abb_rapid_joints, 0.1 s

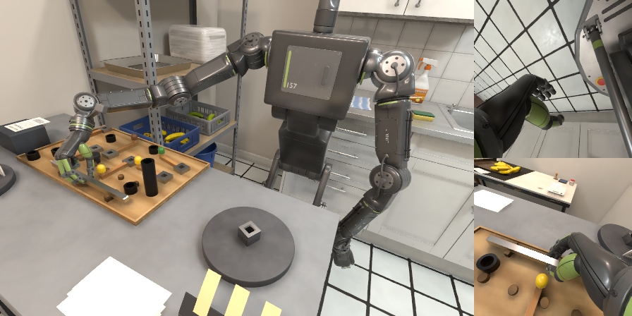R joints 45 45 -14 42 79 -65 -24, 586 -479 885, 2 42 -91, 100 -1 2, 10, tips 15 35 123, 23 61 124, 6 60 125, -10 40 62, -21 40 56. L joints 21 21 -118 42 68 -42 67, 44 282 462, -87 5 -49, -47 -40 79, 50, tips 15 -14 125, 21 -79 126, 4 -80 125, -12 -80 122, -28 -82 109. Torso joints 459. Base. Camera 904 159 1327, -77 -37 -51, -47 88 7
T_ROB_R: MoveAbsJ [44.6,45.0,-13.7,42.3,78.8,-64.8,-24.0], vmax, fine, tool0;
T_ROB_R: g_MoveTo 10.4;
T_ROB_R: Set_thumb [15.0,35.2,123.4];
T_ROB_R: Set_index [23.0,60.8,124.5];
T_ROB_R: Set_middle [6.0,60.5,125.1];
T_ROB_R: Set_ring [-9.7,40.0,62.4];
T_ROB_R: Set_little [-20.8,39.5,56.3];
T_ROB_L: MoveAbsJ [21.4,20.6,-118.5,42.2,68.2,-42.3,67.2], vmax, fine, tool0;
T_ROB_L: g_MoveTo 49.9;
T_ROB_L: Set_thumb [15.0,-14.5,124.6];
T_ROB_L: Set_index [21.0,-79.2,125.6];
T_ROB_L: Set_middle [4.0,-79.6,125.3];
T_ROB_L: Set_ring [-12.4,-79.6,121.7];
T_ROB_L: Set_little [-27.6,-82.1,109.5];
Set_torso [458.8];
Set_base [0.0,0.0,0.0];

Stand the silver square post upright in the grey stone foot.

T_ROB_R: MoveAbsJ [44.1,46.1,-14.0,46.0,77.9,-65.5,-21.1], vmax, fine, tool0;
T_ROB_R: g_MoveTo 0.0;
T_ROB_R: Set_thumb [17.2,57.0,114.2];
T_ROB_R: Set_index [21.6,50.8,120.8];
T_ROB_R: Set_middle [5.4,47.6,118.8];
T_ROB_R: Set_ring [-9.7,40.0,60.2];
T_ROB_R: Set_little [-20.4,39.8,54.1];
T_ROB_L: MoveAbsJ [21.4,20.7,-118.5,42.2,68.2,-42.2,67.3], vmax, fine, tool0;
T_ROB_L: g_MoveTo 49.7;
T_ROB_L: Set_thumb [15.5,-13.9,124.2];
T_ROB_L: Set_index [21.0,-79.3,125.6];
T_ROB_L: Set_middle [4.1,-78.9,125.4];
T_ROB_L: Set_ring [-12.4,-79.5,121.7];
T_ROB_L: Set_little [-27.5,-82.0,109.5];
